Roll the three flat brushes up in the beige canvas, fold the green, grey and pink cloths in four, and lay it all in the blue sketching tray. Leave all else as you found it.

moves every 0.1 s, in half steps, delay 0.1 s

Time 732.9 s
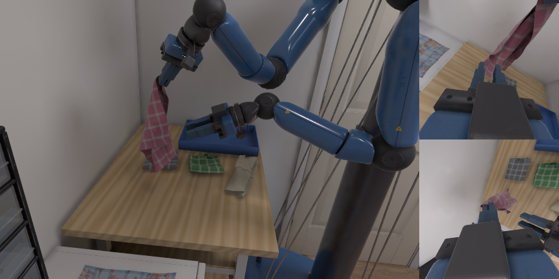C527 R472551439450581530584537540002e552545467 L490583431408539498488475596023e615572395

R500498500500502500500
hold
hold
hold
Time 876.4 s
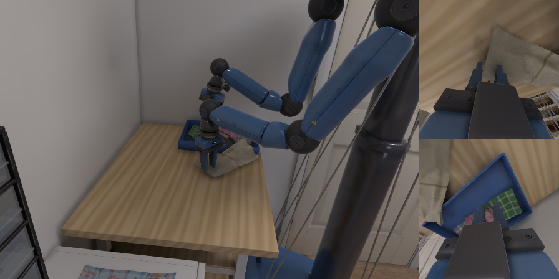C527 R505614530483599503416484551022e588585513 L509639474503600504574495567031e571579424

L517500479
L521502476
L517500479
L513500486
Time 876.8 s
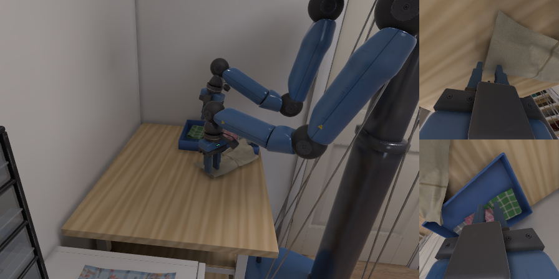C527 R505614530483599503416484551022e588585513 L513639469504600504575495566031e575581421

L506500492
L501500498
hold
hold
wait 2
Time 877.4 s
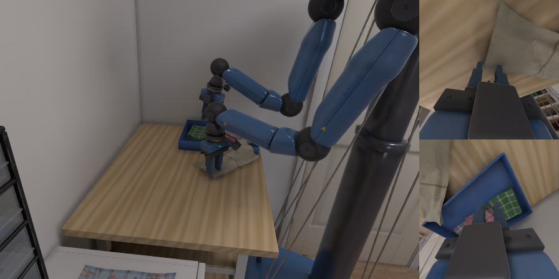C527 R505614530483599503416484551022e588585513 L514639468504600504575495566031e577582419

L500502500
L500506500
L500508500
L500510500
L500512500
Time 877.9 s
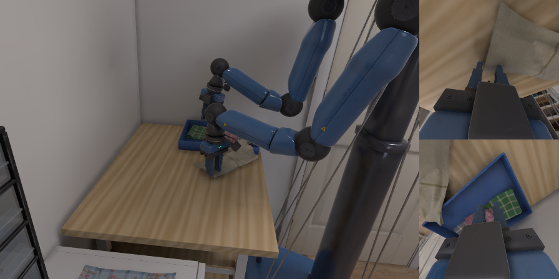C527 R505614530483599503416484551022e588585513 L514640468504600504575495566031e577582419

L502512499
L502510499
L500510500
L500500500
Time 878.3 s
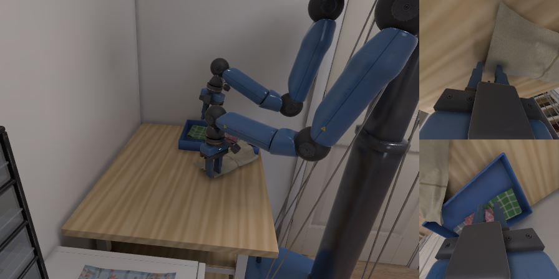C527 R505614530483599503416484551022e588585513 L514642468503600504575495566030e577581419

hold
hold
L500500500
hold
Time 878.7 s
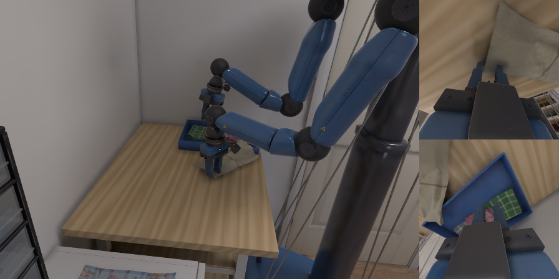C527 R505614530483599503416484551022e588585513 L514642468504600504575495566031e577582419

hold
L500492500500502500500
L499484498500504500500
L499482498500506500500
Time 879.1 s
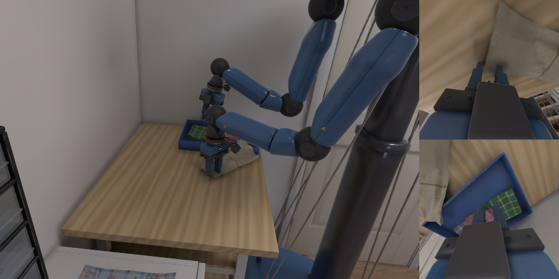C527 R505614530483599503416484551022e588585513 L514642468504600504575495566031e577582419

L499486498500508500500
L500490500501510502500
L500496500501512502500
L499500498498514501500
